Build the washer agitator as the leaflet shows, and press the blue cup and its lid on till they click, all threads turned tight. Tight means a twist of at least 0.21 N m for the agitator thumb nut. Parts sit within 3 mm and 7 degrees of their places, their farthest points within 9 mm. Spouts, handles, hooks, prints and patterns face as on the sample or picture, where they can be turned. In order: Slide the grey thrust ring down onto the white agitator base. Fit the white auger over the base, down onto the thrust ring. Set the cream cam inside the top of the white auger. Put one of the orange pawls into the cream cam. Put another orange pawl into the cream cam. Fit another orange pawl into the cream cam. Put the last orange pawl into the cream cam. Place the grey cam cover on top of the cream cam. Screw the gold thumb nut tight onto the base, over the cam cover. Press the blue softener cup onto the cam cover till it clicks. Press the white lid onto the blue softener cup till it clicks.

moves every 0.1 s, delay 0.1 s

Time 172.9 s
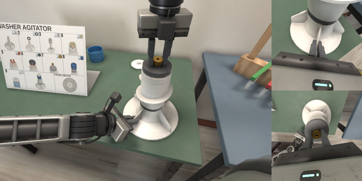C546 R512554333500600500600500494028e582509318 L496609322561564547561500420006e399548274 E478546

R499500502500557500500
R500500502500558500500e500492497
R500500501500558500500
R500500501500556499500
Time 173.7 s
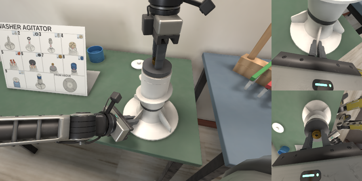C546 R512554333500600500508500400028e582505317 L496609322561564546561500420006e400548274 E478546

R500500501500499500512
hold
R500500500500498500500
R500500500500480500500
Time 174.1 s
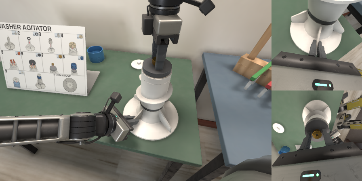C546 R512554334500600500508500400040e582505317 L496609322561564546561500420006e400548274 E478546

R500500500500457500500
R500500500500446500500e500503501
R501500500500444500500
R500500500500443500500
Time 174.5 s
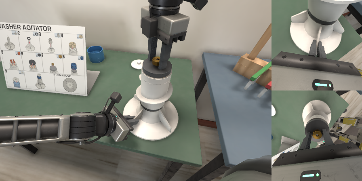C546 R512554334500600500558500418040e581507317 L496609322561564546561500420006e399548274 E478546

R500500500500443500500
R500500499500443501500
R500500499500443500500e501504501
R500500500500443500500
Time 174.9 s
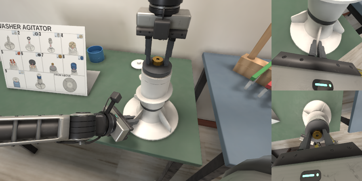C546 R512554333500600500600500491040e581510318 L496609322561564546561500420006e399548274 E478546

R500500500500443500500
R500500500500443500500
R500500500500443500500e500502501
R500500500500443501500
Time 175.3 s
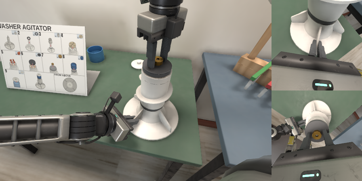C546 R512554333500600500571500570040e581512319 L496609322561564546561500420006e399548274 E478546

R500500500500443501500
R500500500500443500500
R500500500500443500500
R500500500500443500500e500503501
